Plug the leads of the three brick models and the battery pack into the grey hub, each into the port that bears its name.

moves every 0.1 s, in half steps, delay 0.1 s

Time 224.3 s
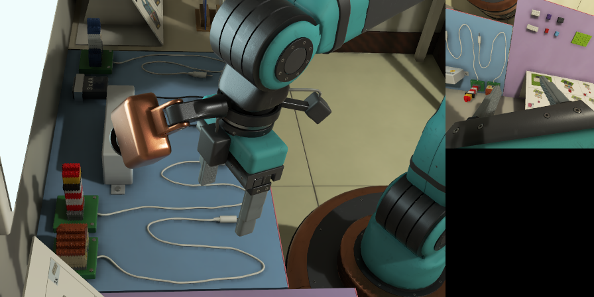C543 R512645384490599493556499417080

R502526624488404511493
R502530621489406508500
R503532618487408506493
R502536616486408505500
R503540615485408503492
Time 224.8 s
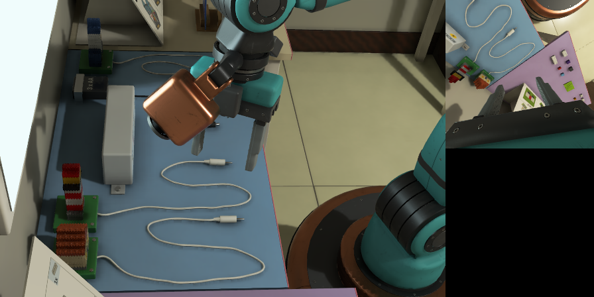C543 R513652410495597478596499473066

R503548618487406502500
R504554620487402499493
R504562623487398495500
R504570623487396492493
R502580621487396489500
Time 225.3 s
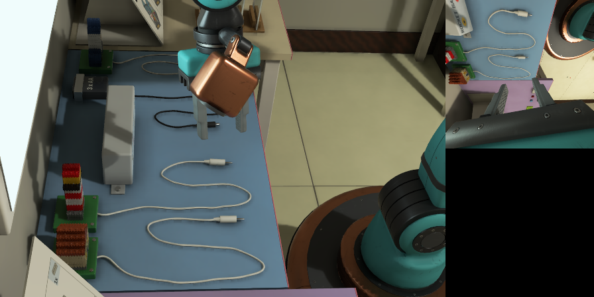C543 R513663435514594469591501542044

R501590615489396488495
R501598602492402489500
R501604588496414488497
R501600568497430490500
R501588546501448492500
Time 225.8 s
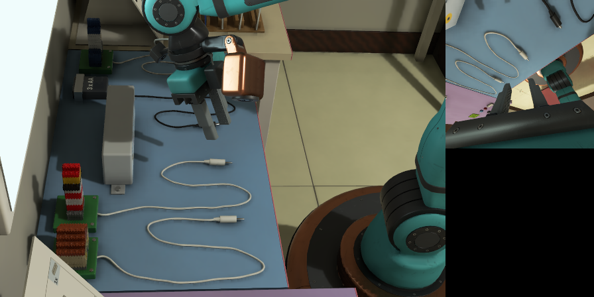C543 R514683457539590480543501590036

R500568524501464494500
R501546512502478496500
R501526504
R501514502
hold
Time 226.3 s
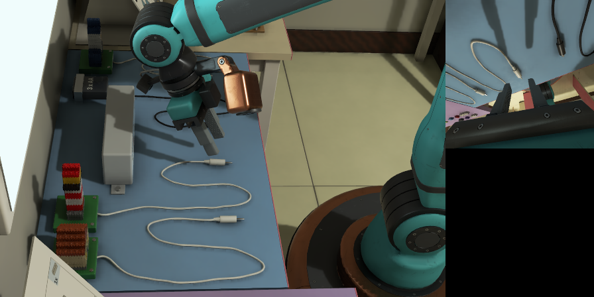C543 R513695462545589489522500597036

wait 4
R501498502
hold
hold
R503496500
hold
hold
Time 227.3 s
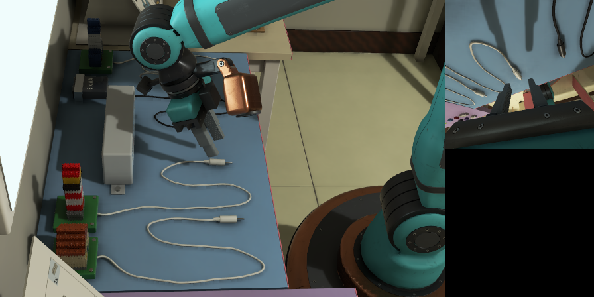C543 R513695462545589490522500597036

hold
R505512497500498500500
R507526493
R507538493
R505540494498498501500
R503534498
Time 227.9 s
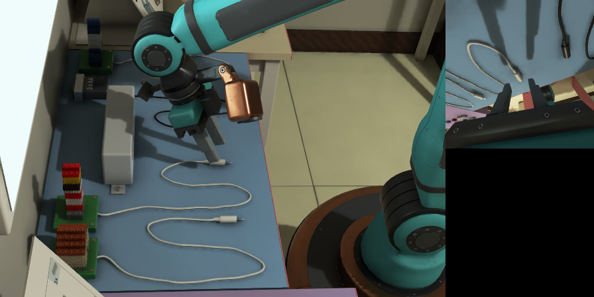C543 R514699461545589490522500598036

R503524500
R501514502
hold
hold
R502498499
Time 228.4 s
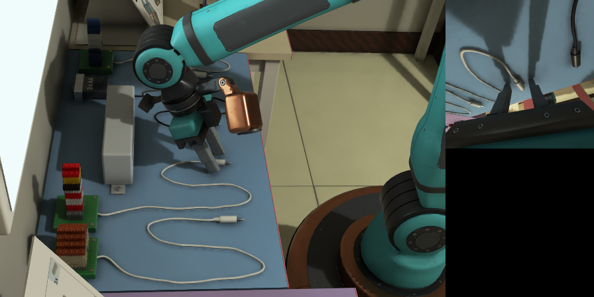C543 R514704461545589490521501598036

R502498499500500500464
hold
hold
hold
hold
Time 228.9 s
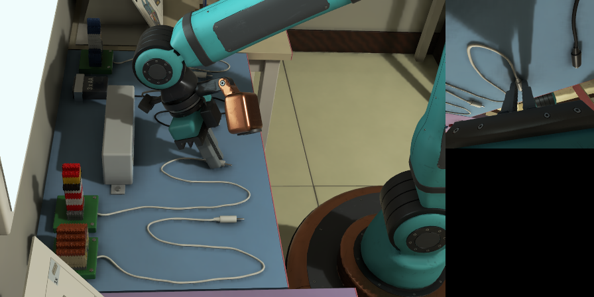C543 R514704461545589490521501598010

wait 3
R502498499
hold
hold
R502494499
R502488499500502500500
R500476500500514500500
R498466501500530500500
R497460502500554500500
R493458505500574500500
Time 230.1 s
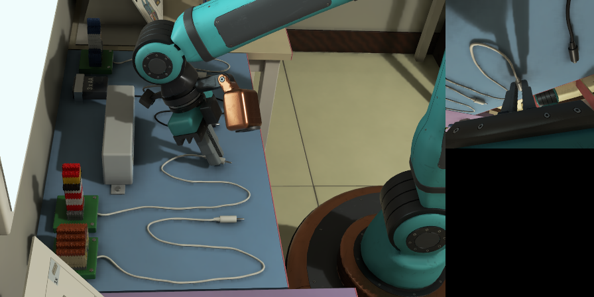C543 R514701461544589487528500596010

R489458508500590500500
R483460510500598500500
R478464513500602500500
R476466517500604500500
R472474522500604503500
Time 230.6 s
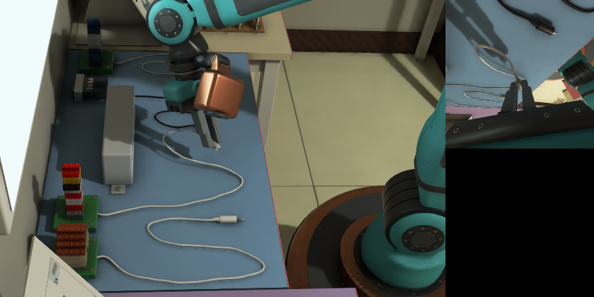C543 R511693462529589463579500561010

R467480526500604503500
R464488528501604502500
R462492529501604502500
R462500529501604502500
R460504531501604502500
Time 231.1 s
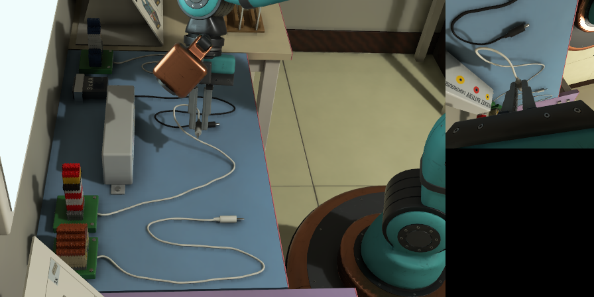C543 R504690468496589454599499489010

R459508529501604502500
R460512526501604502500
R460514523501604502500
R459516519501600502500
R460516516502592503500
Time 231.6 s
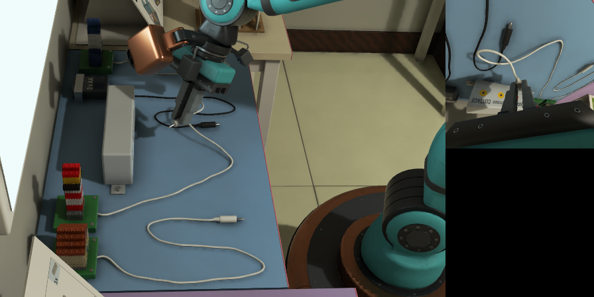C543 R496691473468589467570499428010

R462514512502578503500
R469512508502562503500
R473510504501546502500
R481506501500528500500
R488502501500516500500
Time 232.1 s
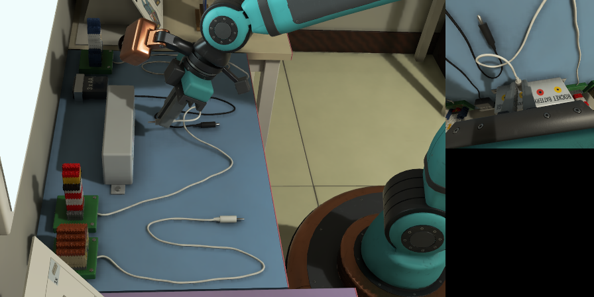C543 R488695476454589493514499401010

R494500499
hold
hold
hold
hold
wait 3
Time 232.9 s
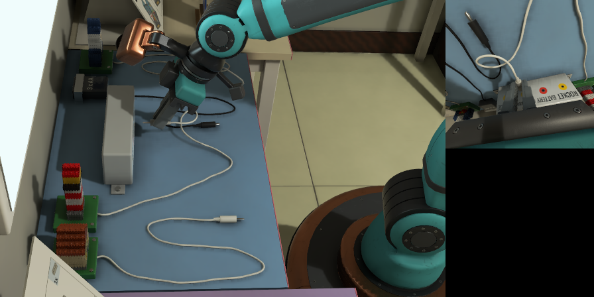C543 R486696476454589496507499400010

hold
R499498498
R497498495502502499500
R493498493
R491498494
R488498496
R489498498
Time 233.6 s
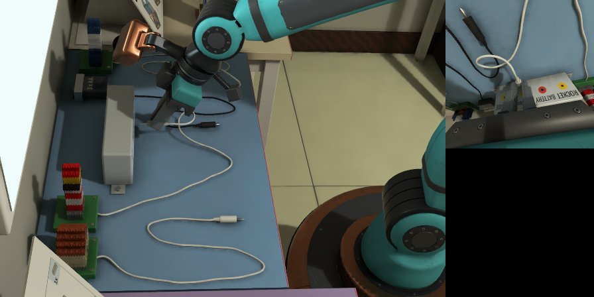C543 R484696476454589497506500400010

R487498499
R489496498
R487496499
R487496499
R487498499
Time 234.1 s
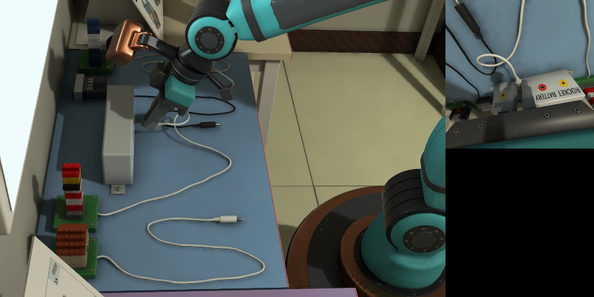C543 R482696475454589497506500400010

R487498499501500502500
R484498499
R484498499
R484498499
R482498498
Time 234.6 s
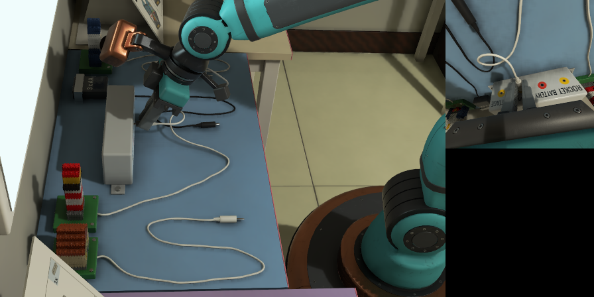C543 R479696475455589497507500400010

R483498500
R487498499
hold
hold
R496498501
R503498500
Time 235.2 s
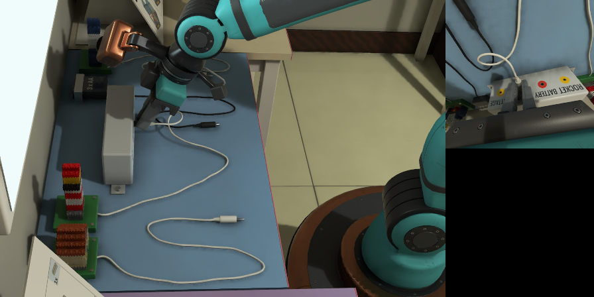C543 R479696475456590497507500400010

hold
hold
R503498500
hold
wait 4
R500498500500500500516
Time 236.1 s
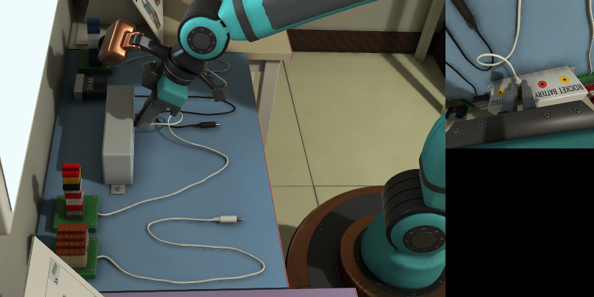C543 R479696475454589497507500400010

hold
hold
hold
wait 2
R503494500
R506488501
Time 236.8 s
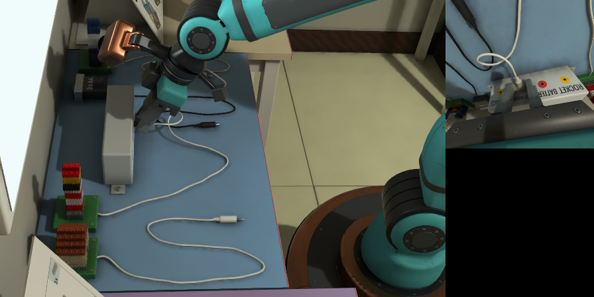C543 R478696475454589497507500400026

R508480501500506500500
R512472504500514500500
R517468507500534500500
R523470511500552500500
R525474511500568500500
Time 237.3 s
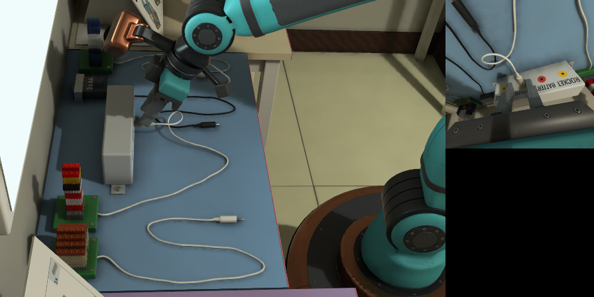C543 R481692476454589502495500400026

R526478513500576500500
R528480515499584498503
R530482515499590498500
R534484517500596497500
R537488518500602497500
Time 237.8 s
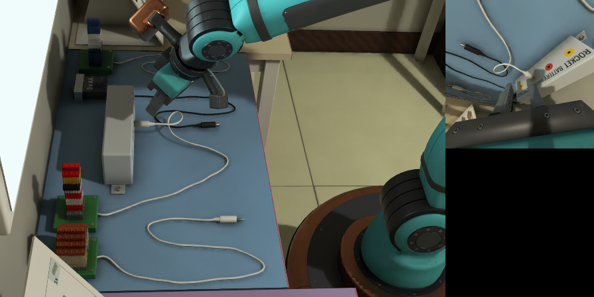C543 R486687479464589526441499419029

R541490520499606498500
R543492519499610498500
R546496519499610498503
R544498518499610498500
R546500516499610498500
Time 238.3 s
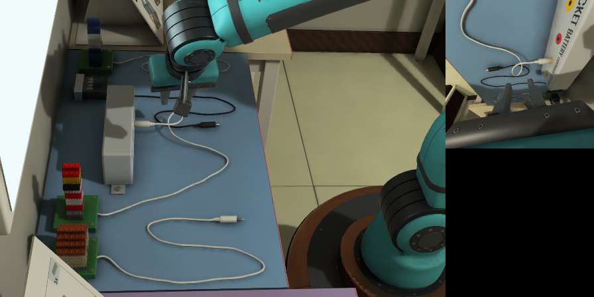C543 R495686483492590543401499484032

R545504515499610498500
R545506512497610500500
R544510513497610500500
R541512513497610500503
R539518509497608500500
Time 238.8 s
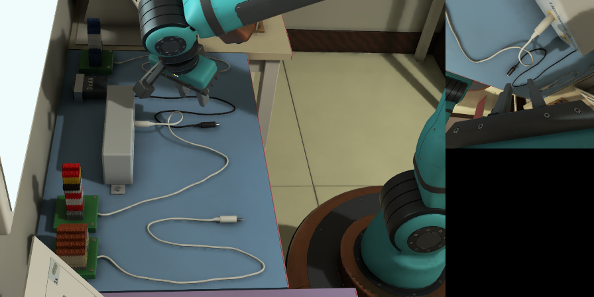C543 R504687486524591535420498559033

R532522507497604500500
R526526506497594500500
R520526503497580500500
R513524501498562501500
R509520499498544501500
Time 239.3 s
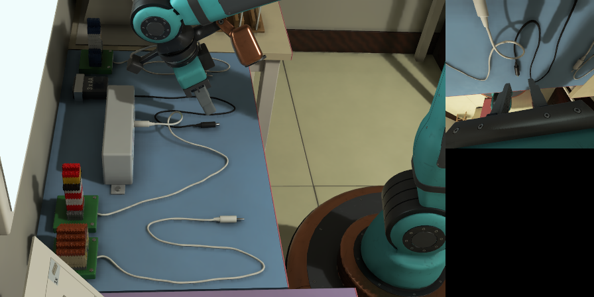C543 R509693487540591510476499597035

R506514498498528501500
R504508499
R503504500500506500500
hold
hold
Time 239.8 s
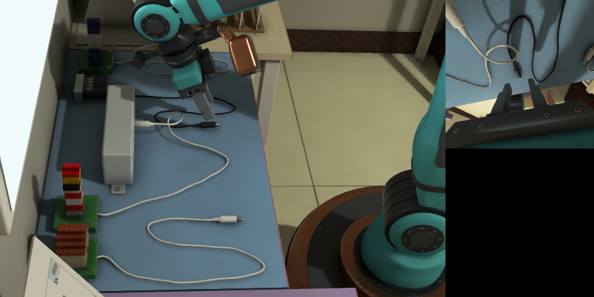C543 R510695487541591503493500600035

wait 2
R499512498500496500496
R498526497500490500493
R498540497498488501500
R499542498498488501500
R500534500
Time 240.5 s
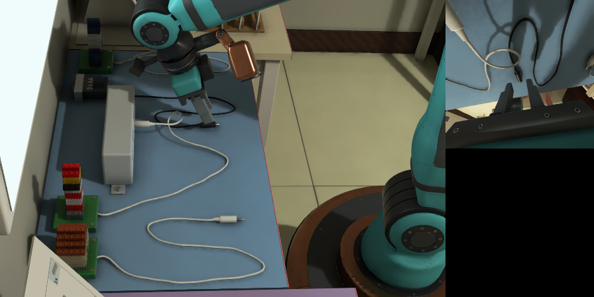C543 R509699487541591505489500599028

R503524500500496500500
R503514500
hold
hold
hold
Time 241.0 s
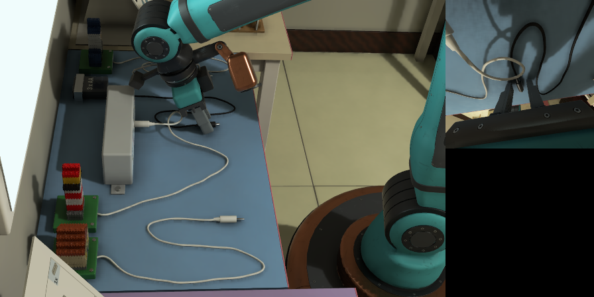C543 R509705487540591506486500599028

R502498499500498500472
hold
hold
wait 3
R500492500
R500486500500498500500
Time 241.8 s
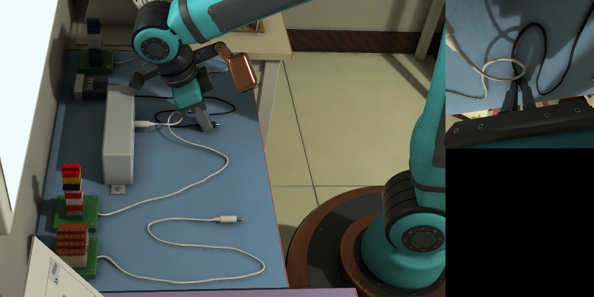C543 R509705487540591506485500599010

R500476500500484500500
R499466498500468500500
R498458497500442500500
R494456495501422502500
R490458490501404502500
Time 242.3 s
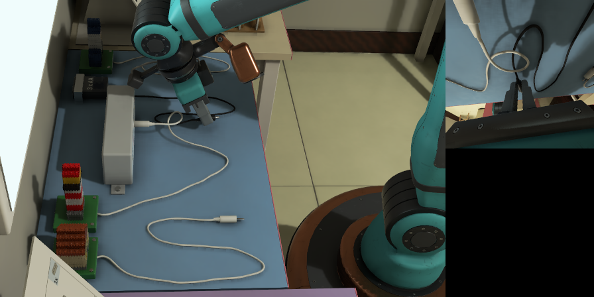C543 R509700487539591512469500595010

R487460485501396502500
R482464478500390500500
R479468473500390500500
R475476469501388502500
R474482467501390502500
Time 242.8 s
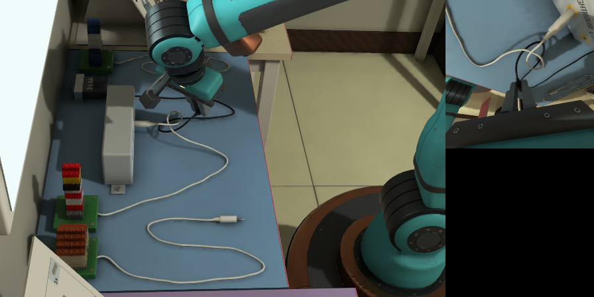C543 R506692483520591535413501549010

R472488464501388502500
R469492460500388503500
R468498459498388501500
R469504460498388501500
R467508460498390501500
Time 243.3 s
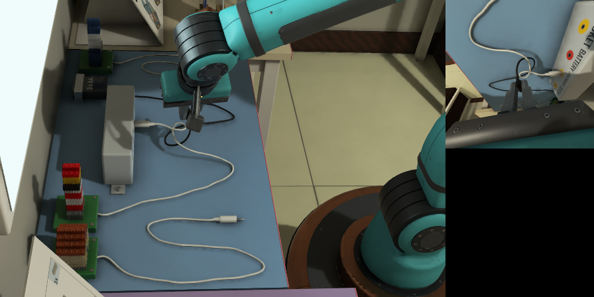C543 R499690475488591539405501469010

R466512463500390503500
R466514465500394503500
R466514470500400503500
R467514474497408502500
R467514477497416502500
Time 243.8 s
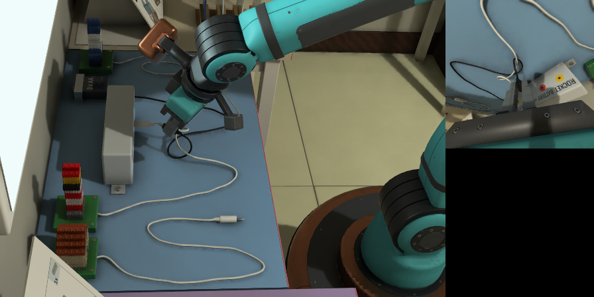C543 R492693468464591519456501410010

R468514483498432501500
R472510488498446501500
R480508492498464501500
R488504496498478501500
R494502499
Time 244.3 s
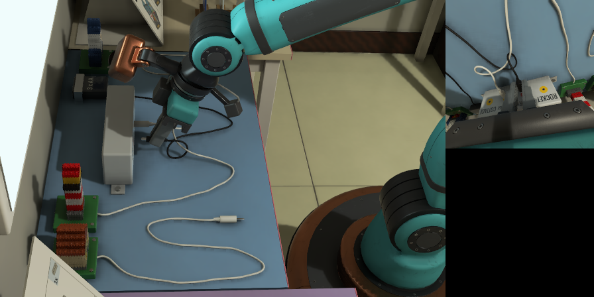C543 R485696464460591499503500400010

hold
R500498500
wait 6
R500498500
R497498500500498500500
R492498499
